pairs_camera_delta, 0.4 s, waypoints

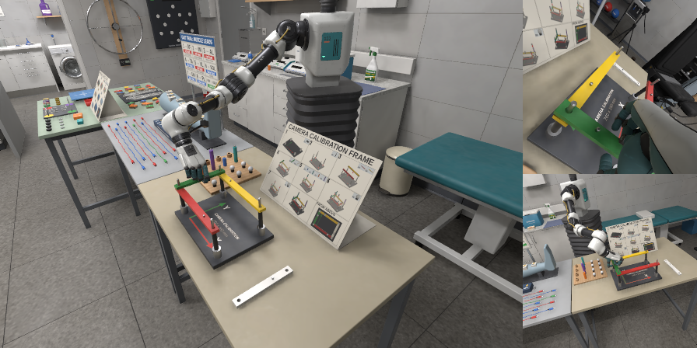R -217 24 1024, 4 85 53, 60 40 -69, 23, tips 16 21 107, 17 72 107, 7 44 70, -10 39 62, -21 38 56. Base. Camera 1466, -4 -86 -52

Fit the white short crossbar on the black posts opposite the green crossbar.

position x=+1 y=-6 z=-4 grip=-1 thumb thumb_x=+0 thumb_y=+2 thumb_z=+0 index index_x=+0 index_y=+0 index_z=+0 middle middle_x=+0 middle_y=+0 middle_z=+4 ring ring_x=+0 ring_y=+0 ring_z=+3 little little_x=+0 little_y=+0 little_z=+2 | base forward=+0 left=+0 turn_left=+0.0
